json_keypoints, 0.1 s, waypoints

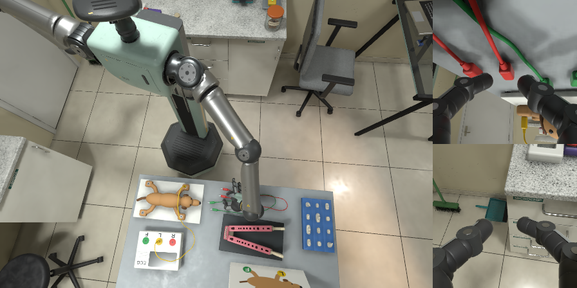R -227 -553 254, -75 -39 -53, -47 88 1, 23, tips 0 -21 145, 23 103 129, 0 19 147, -23 102 129. L 389 493 31, -9 -63 -77, 99 -13 -1, 23, tips 0 22 145, 23 -101 131, 0 -19 147, -23 -101 131. Base. Camera 504 536 1263, -29 -16 -94, -37 93 -4
{"right": {"points": [-136.2, -506.1, 317.7, -216.7, -572.0, 254.2, -236.6, -534.3, 254.6], "thumb": [0.0, -21.0, 145.0], "index": [23.0, 102.5, 129.1], "middle": [0.0, 19.4, 146.8], "ring": [-23.0, 102.5, 129.4]}, "left": {"points": [400.1, 568.9, 122.9, 410.4, 490.2, 30.4, 367.5, 495.9, 30.9], "thumb": [0.0, 21.7, 145.0], "index": [23.0, -100.6, 131.0], "middle": [0.0, -19.3, 146.5], "ring": [-23.0, -100.7, 131.0]}, "base": [0.0, 0.0, 0.000]}

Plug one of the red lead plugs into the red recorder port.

{"right": {"points": [-135.9, -505.7, 318.0, -216.3, -571.8, 254.5, -236.4, -533.9, 254.9], "thumb": [0.0, -20.8, 145.0], "index": [23.0, 103.1, 128.9], "middle": [0.0, 19.3, 146.8], "ring": [-23.0, 102.2, 129.0]}, "left": {"points": [397.7, 561.6, 107.7, 408.5, 483.0, 15.1, 365.4, 488.4, 15.6], "thumb": [0.0, 21.6, 145.1], "index": [23.0, -103.1, 128.6], "middle": [0.0, -19.6, 146.6], "ring": [-23.0, -103.1, 128.6]}, "base": [-0.2, -0.5, -0.001]}
